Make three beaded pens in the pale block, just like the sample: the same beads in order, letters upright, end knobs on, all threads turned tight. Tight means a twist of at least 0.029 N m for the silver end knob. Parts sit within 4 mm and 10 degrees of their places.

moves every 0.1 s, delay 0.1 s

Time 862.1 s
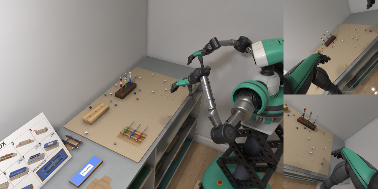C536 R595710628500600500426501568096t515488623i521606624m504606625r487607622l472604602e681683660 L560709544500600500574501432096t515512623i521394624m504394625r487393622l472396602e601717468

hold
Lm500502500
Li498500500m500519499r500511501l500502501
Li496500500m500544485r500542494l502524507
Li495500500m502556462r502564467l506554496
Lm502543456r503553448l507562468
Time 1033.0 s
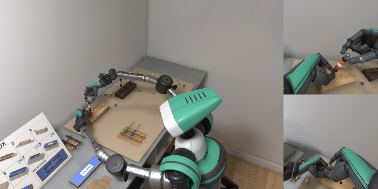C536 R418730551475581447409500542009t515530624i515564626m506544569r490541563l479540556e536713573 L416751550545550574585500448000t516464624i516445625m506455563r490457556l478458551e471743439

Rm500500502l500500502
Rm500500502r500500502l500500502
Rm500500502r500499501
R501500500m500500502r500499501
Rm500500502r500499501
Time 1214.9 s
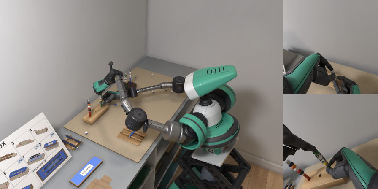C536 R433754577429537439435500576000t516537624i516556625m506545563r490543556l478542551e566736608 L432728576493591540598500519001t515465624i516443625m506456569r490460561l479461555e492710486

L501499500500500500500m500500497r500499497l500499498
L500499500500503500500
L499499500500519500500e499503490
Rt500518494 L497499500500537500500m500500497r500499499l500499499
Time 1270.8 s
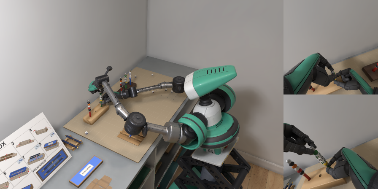C536 R433754577429537439435500576000t516536625i516555625m506545563r490543556l478542551e566736608 L432728576519591536589500455003t515467624i516443625m506455563r490458556l478458551e491713482

L505499500499452500500t500503500i500498500
L505501501499447500500t500504500i499496500e509477527
L504500501499445501500t500502500e511477543
L503499501498447501500i500498500e512484556
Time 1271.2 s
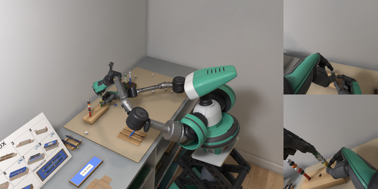C536 R433754577429537439435500576000t516537625i516556625m506545563r490543556l478542551e566736608 L433728576493591540598499520007t515470624i516440625m506455563r490458556l478458551e495704485

L503499502498455500500i499498500m500502503r500500503l501502502
L503500502499465500500m500502505r500501504l500501503
L502501501499480500500i499498500m500501507r500503504l501502505
Lm500499505r500500504l500501504
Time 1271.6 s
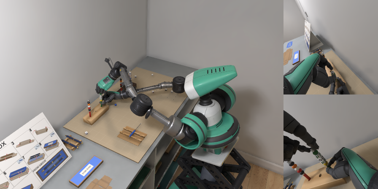C536 R433754577429537439435500576000t516537625i516556625m506545563r490543556l478542551e566736608 L433727576469591527564499577009t515471624i515437625m507457565r490458558l478459553e500701507

Lm500500503r500500504
Lm500500502r500500504l500500502
Lt500498500i500503500m500500504r500501504l501501503
L501500501t500496500i501505500
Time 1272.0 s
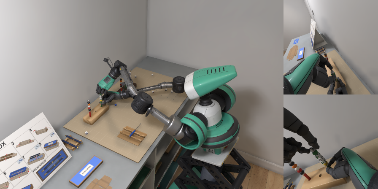C536 R433754577429537439435500576000t516537625i516556625m506545563r490543556l478542551e566736608 L433728576468592524560500580010t515471624i515436626m507457570r490459563l478460557e500701510

L501500501500501501500t500496500i501505500
L501500500500502501500t500496500i501506500
L500500499500503500500t500496500i500505500
L500500499500511500500i500506500
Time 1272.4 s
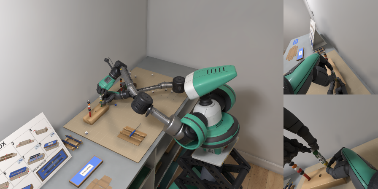C536 R433754577429537439435500576000t516537625i516556625m506545563r490543556l478542551e566736608 L433728576467591525561500579003t515467624i516441626m507456574r490460566l479461559e500701509

Rt502519493i503484494 L499500499500520500500t500498499i500504498e494497472
L499500498500530499500t500494498i501508497m500500498r500500498l500499498
L498500498500537499500t501492497i502508496m500500497r500500497l501500497
L498498499501537500500t500491497i501508497e492508459
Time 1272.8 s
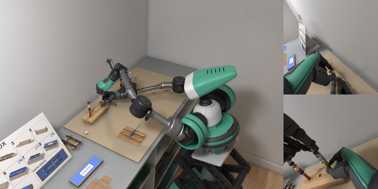C536 R433754577429537439435500576000t516537624i518556626m506545563r490543556l478542551e566736608 L433728576476592532581500559002t515466624i516443625m507456574r490460566l479461559e497701498

L498499499501532500500m500500497r500500497l501500497
L500498499501519500500m500500497r500500497
L500499500501507500500t500492498m500500497l500500498
Lm500500497r499500497l500500498
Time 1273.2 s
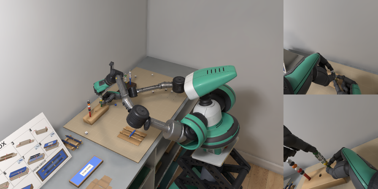C536 R433754577429537439435500576000t516537625i518556626m506545563r490543556l478542551e566736608 L433728576492592539598500519000t516465624i516443625m507456570r491460562l480461555e495704485

hold
L500499499500503500500m500500497r500499497l500499498
L499499499500519500500
L498499500500536499500m500500497r500499498
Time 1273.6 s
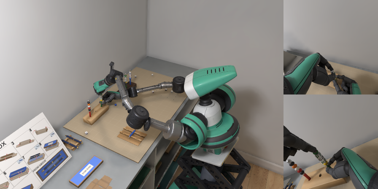C536 R433754577429537439435500576000t516537625i518556626m506545563r490543556l478542551e566736608 L433728576493591540599500516001t516465624i516443625m507456567r490460559l479461553e494705484

L496499500500544499500m500500497r499499498l500499499e495517490
L496499501501543500500e494516502
L497499501502528501500e496510504
Lt499492498m500499499r500498499l500499499
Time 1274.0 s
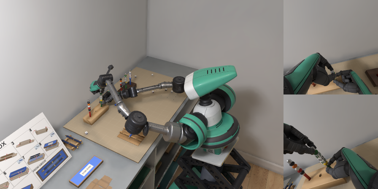C536 R433754577429537439435500576000t516537625i518556626m506545563r490543556l478542551e566736608 L432728576517592536591499458001t516465624i516443625m507456563r490459557l479459552e492711482

hold
L501499499
Lt500494498i501506498
Rt502518493i501483493 L500499500500497500500t500498499i500502499
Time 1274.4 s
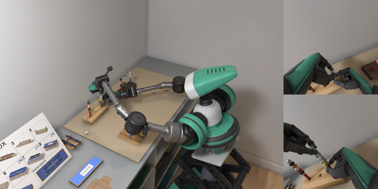C536 R433754577429537439435500576000t517537625i518556626m506545563r490543556l478542551e566736608 L432728576520591535587500450001t515465624i516443625m507455562r490457556l478458551e492712482

L501499499500490500500t500501500i500499500r500501500
L502499499499475500500t500501500i500499500
L503500499499461499500t500502500i500499500
R500499500 L505500500500451500500t500503500i499498500e508478513
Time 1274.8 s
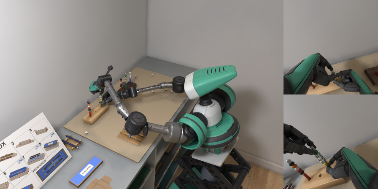C536 R433754577429537439435500576000t517537624i517556626m506545563r490543556l478542551e566736608 L432728576516591537592500461003t515466624i516441625m507455562r490458556l478458551e492710481

L504501501499446501500t500504500i499496500e510475530
L503500501499445501500t500503500e511478547
L502499502499446501500m500500502r500500502l500501501
L502501502499454500500i500498500m500502504r500500504l500501504
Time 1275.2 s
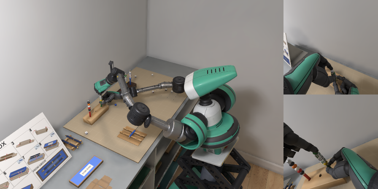C536 R433754577429537439435500576000t516537624i517556626m506545563r490543556l478542551e566736607 L432728576487591539594500533008t515470624i515439625m507455562r490458556l478458551e496701491

L502500502499466500500m499501508r500501503l500501503
L502500500499481500500m499501505r500501506l501501505
R500499499
L501500499499499500500m500500502l500500503
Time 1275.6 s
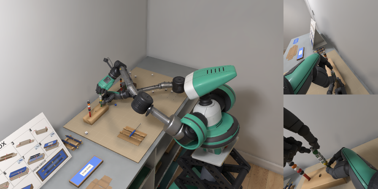C536 R433754577429537439435500576000t516537624i517556626m506545563r490543556l478542551e566736608 L433728577467591524558500582010t515470624i515436626m506457569r490459560l478460554e501701511

Lr500500502l500500502
Lt500498500i500503500m500500505r500501503l500501503
Lt500495500i500505500l501501502
L500499501500501500500i500506500
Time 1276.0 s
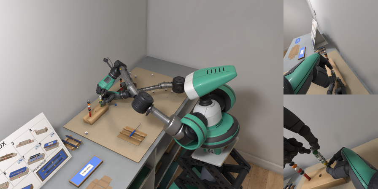C536 R433754577429537439435500576000t516537624i517556626m506545563r490543556l478542551e566736607 L433728576467591523557500582009t515470624i515436626m506457571r490459564l478460558e501701511

Lt500496500i501506500
L501499500500503500500t500496500i501506500
L501499499500511500500t500500499i500502500
L499499498500520500500t500496499i500505498m500500499r500499499e493495471
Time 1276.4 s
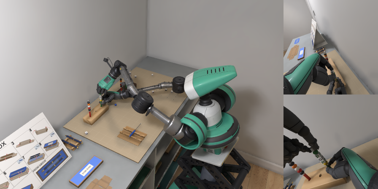C536 R433754577429537439435500576000t516537624i517556626m506545563r490543556l478542551e566736607 L433728577467591524559500581002t515466625i516442626m506457574r490460566l479461559e501701511

L498500497500530500500t500491497i501509496m500500497r500500497l500500497
L498500498501536499500l501500497
L499499498501537499500t500490497m500500497r500500497e491508458
L499499499501533500500m500500497r500500497l501499497
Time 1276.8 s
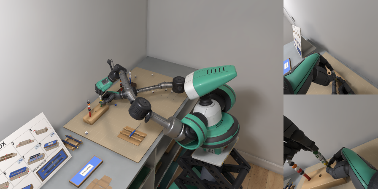C536 R433754577429537439435500576000t516537624i517556626m506545563r490543556l478542551e566736607 L432728576480592534586500550001t515466624i516443625m506457572r490460564l479461557e497701495

L499499500500520501500t500491498m500500497r500500497
L500498500500507500500t500492498m500500497r500500497
Rt503518494 Lm500500497r500500497l500500498
hold
